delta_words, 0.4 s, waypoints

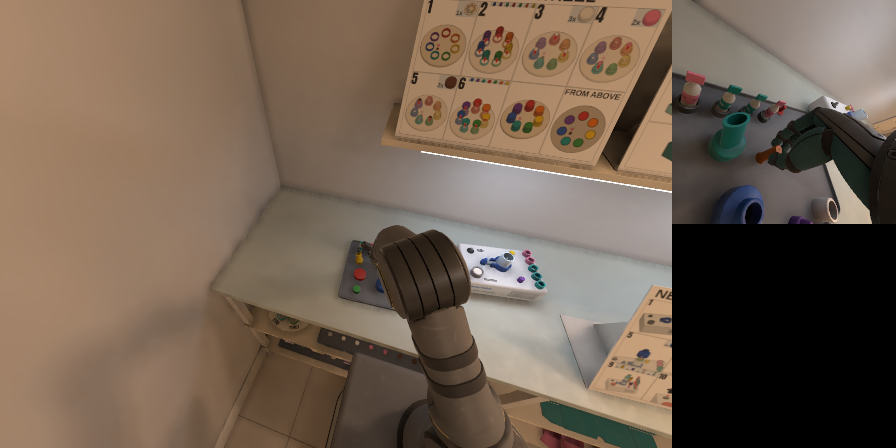R 200 687 413, 0 100 0, 84 0 54, 8, tips 13 28 105, 20 49 106, 5 49 105. Base. Head 17 49. Camera 735, 0 75 66, 100 0 0

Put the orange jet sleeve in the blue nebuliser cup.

R right 0 close 8t501505499i499495498m500498499 B500500500
